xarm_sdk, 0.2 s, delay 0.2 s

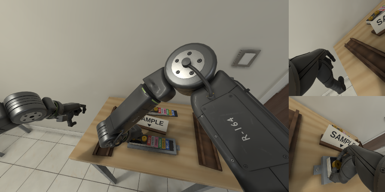R 379 46 39, -1 -1 -100, 67 -74 0, 14, tips 14 21 90, 15 57 92, 6 38 52, -8 35 48, -19 34 43. L 430 298 133, 1 0 -100, -99 17 -1, 33, tips 13 -8 91, 13 -70 93, 6 -37 62, -9 -34 56, -18 -32 49. Base. Camera 138 2 507, 77 -2 -64, -2 -100 0
right.set_servo_cartesian([379.5, 46.1, 39.4, 179.7, 0.6, 42.2])
right.set_gripper_position(151)
right.move_thumb(14.1, 20.7, 90.5)
right.move_index(14.6, 57.1, 91.9)
right.move_middle(5.6, 38.0, 52.3)
right.move_ring(-8.0, 34.8, 47.8)
right.move_little(-18.5, 33.7, 43.0)
left.set_servo_cartesian([429.8, 298.3, 133.0, -179.6, 0.0, -99.8])
left.set_gripper_position(347)
left.move_thumb(13.0, -8.2, 91.3)
left.move_index(13.2, -70.4, 92.7)
left.move_middle(5.6, -36.9, 61.8)
left.move_ring(-8.5, -33.6, 55.6)
left.move_little(-17.7, -32.3, 49.5)
base.move(0.0, 0.0, 0.0)

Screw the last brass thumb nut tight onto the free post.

right.set_servo_cartesian([378.7, 46.7, 39.5, 180.3, 0.2, 98.1])
right.set_gripper_position(192)
right.move_thumb(13.1, 17.7, 90.5)
right.move_index(14.6, 59.8, 91.6)
right.move_middle(5.6, 37.0, 54.3)
right.move_ring(-8.0, 34.8, 49.0)
right.move_little(-17.5, 33.7, 44.0)
left.set_servo_cartesian([430.0, 297.3, 133.1, -179.6, 0.1, -99.8])
left.set_gripper_position(349)
left.move_thumb(13.0, -8.0, 91.2)
left.move_index(13.3, -70.4, 92.8)
left.move_middle(5.6, -36.9, 61.9)
left.move_ring(-8.6, -33.5, 55.6)
left.move_little(-17.1, -32.3, 48.6)
